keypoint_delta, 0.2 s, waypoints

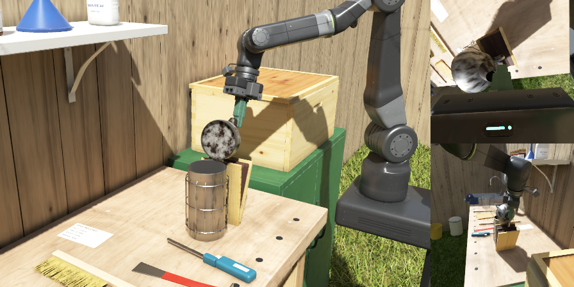R 68 364 1220, -17 94 -30, 72 32 61, 0. Camera 611, 1 33 94, 100 -2 0

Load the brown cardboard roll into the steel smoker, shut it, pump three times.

R489481480497498496504501502
